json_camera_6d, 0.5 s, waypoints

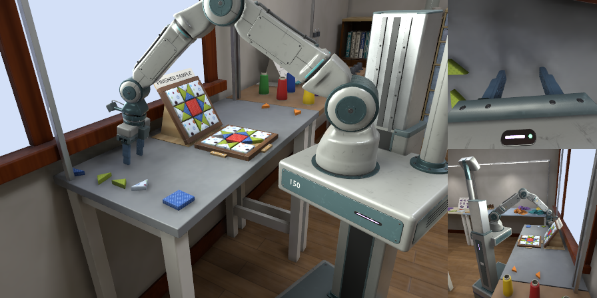R -290 22 1045, -15 87 46, 34 -39 85, 60. Base. Camera 1300, -4 -91 -41
{"arm": {"position": [-0.290, 0.022, 1.045], "rotation": [-0.929, -0.285, 0.238, 0.340, -0.395, 0.854], "gripper": 0.060}, "base": [0.000, 0.000, 0.000]}

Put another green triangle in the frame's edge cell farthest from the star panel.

{"arm": {"position": [-0.291, 0.003, 1.015], "rotation": [-0.924, -0.271, 0.271, 0.364, -0.400, 0.841], "gripper": 0.064}, "base": [0.000, 0.000, 0.000]}
